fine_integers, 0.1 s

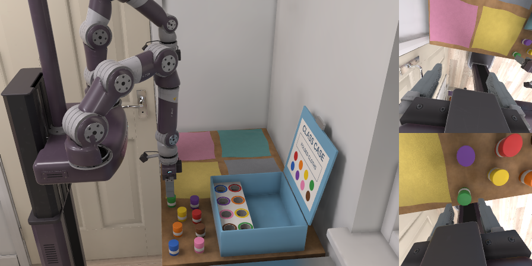R 291 -29 80, 0 0 -100, 1 -100 0, 52. L 313 307 376, 0 0 -100, 0 -100 0, 94. Base. Camera 301 -1269 1009, 7 87 -49, 100 -9 -1
29094,-2861,7998,-31390,-107,24,5188,31262,30703,37647,31401,-1,-21,9400,0,0,0

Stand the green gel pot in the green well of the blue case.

29384,-2702,5733,-31400,-106,17,5188,31287,30706,37637,31407,0,-20,9400,4,8,0
